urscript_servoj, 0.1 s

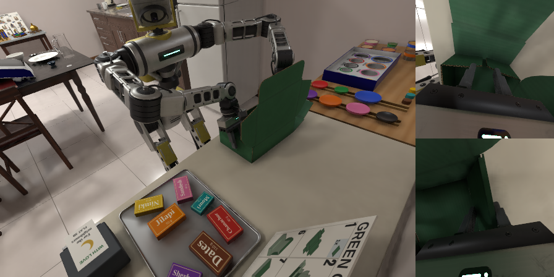R joints 86 9 -104 97 -114 77 -84, 429 30 45, 31 -1 -95, -3 -100 0, 39. L joints 91 59 -100 106 -92 81 -45, 432 273 85, 2 0 -100, 100 -3 2, 39. Torso joints 363. Base. Camera 864 -435 604, -62 45 -64, 65 75 -10
servoj([1.5080, 0.1494, -1.8132, 1.7010, -1.9850, 1.3495, -1.4680]) # right
rq_move(164) # right
servoj([1.5969, 1.0286, -1.7481, 1.8447, -1.6107, 1.4064, -0.7775]) # left
rq_move(164) # left
set_torso([0.363])
set_base([0.000, 0.000, 0.0000])

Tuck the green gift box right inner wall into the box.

servoj([1.4994, 0.1550, -1.8590, 1.7436, -2.0905, 1.3397, -1.3948]) # right
rq_move(187) # right
servoj([1.5839, 1.0243, -1.7570, 1.8345, -1.6087, 1.4013, -0.7844]) # left
rq_move(162) # left
set_base([0.000, 0.000, 0.0003])
